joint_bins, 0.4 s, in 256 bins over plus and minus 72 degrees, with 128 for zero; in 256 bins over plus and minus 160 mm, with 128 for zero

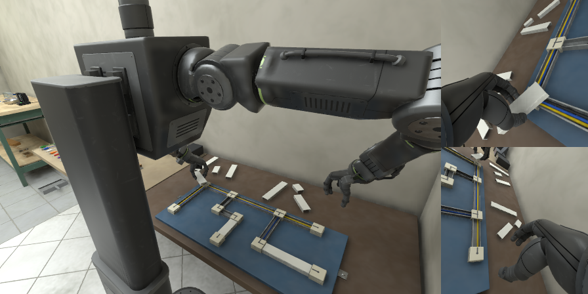R joints 16 91 -58 105 129 -25 -74, 359 -396 140, 0 0 -100, 64 77 0, 50, tips 13 8 104, 20 71 105, 5 71 106, -8 34 56, -18 33 50. L joints 9 53 -63 119 4 -45 46, 337 145 47, 1 0 -100, -86 50 0, 24, tips 13 -20 104, 19 -57 105, 5 -57 105, -8 -35 48, -18 -35 43. Torso joints 875. Base. Camera -282 -465 580, 72 56 -42, 60 -80 -5

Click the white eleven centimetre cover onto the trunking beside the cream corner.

128 128 128 128 127 128 129 158 128 128 128 128 128 128 128 128 128 128 128 128 128 128 128 117 91 129 118 87 98 155 29 128 128 128 128 128 128 128 128 128 127 127 127 128 128 128 128 128 128 128
